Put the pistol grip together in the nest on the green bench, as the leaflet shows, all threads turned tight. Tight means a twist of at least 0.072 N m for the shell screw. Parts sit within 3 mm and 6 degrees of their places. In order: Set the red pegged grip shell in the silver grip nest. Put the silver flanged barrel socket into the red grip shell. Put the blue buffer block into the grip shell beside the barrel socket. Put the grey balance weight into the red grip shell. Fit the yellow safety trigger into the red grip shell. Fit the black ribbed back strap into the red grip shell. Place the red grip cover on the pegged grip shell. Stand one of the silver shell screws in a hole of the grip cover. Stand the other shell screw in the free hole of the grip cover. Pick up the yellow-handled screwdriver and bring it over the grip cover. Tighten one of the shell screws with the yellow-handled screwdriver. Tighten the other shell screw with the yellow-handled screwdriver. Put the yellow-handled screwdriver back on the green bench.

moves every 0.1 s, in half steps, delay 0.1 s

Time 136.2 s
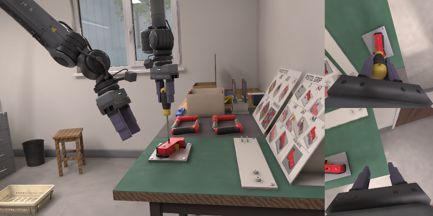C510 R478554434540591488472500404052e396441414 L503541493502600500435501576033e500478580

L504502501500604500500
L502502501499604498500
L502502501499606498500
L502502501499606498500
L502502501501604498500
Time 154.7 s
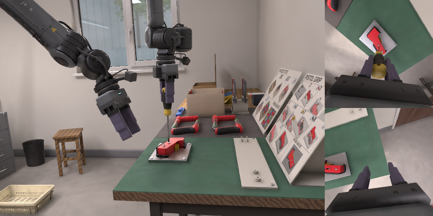C510 R478554434540591488472500404052e396441414 L504541493497600501530502405033e496478571

Le520500508
L503510505500506500500
hold
hold
L501510504501494498500
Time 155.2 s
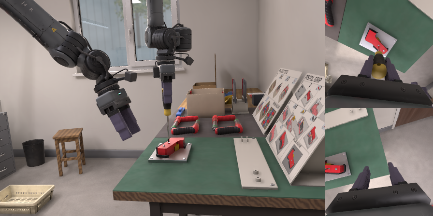C510 R478554434540591488472500404052e396441414 L503541492498600501512502401033e496478571

L501508504501486498500
L502504507
L502500507500498500500
L501492504
L500484500500494500500
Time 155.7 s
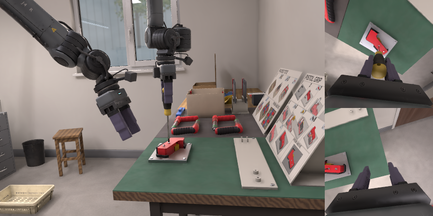C510 R478554434540591488472500404052e396441414 L504541493498600501519502402033e496478572

L500488500500460500500
L502496501500424500500
L501500502500406500500
L499500502501404498500
L499500502501404498500
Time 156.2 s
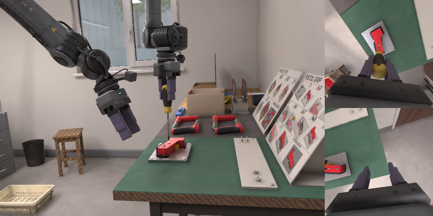C510 R478554434540591488472500404052e396441414 L504539493497600500570502429033e493478576

L502500501498404499500
L499500502498404499500
L499500502500404500500
L500500500500404500500
L498500499498404499500
